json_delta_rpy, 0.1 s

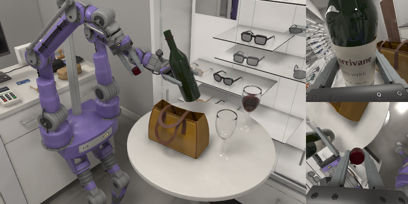R 394 12 1323, 35 28 -89, -75 -49 -45, 32. L 563 124 1298, 95 -28 9, -25 -93 -29, 71. Camera 1143 -686 1803, -59 62 -53, 74 67 -3

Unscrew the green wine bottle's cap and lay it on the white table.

{"right": {"position": {"x": 6.9, "y": 5.1, "z": -16.9}, "rotation": {"roll": -1.0, "pitch": 2.4, "yaw": -2.8}, "grip": 0.00}, "left": {"position": {"x": 8.9, "y": -3.8, "z": 7.9}, "rotation": {"roll": -2.8, "pitch": 1.9, "yaw": -1.5}, "grip": 0.77}}
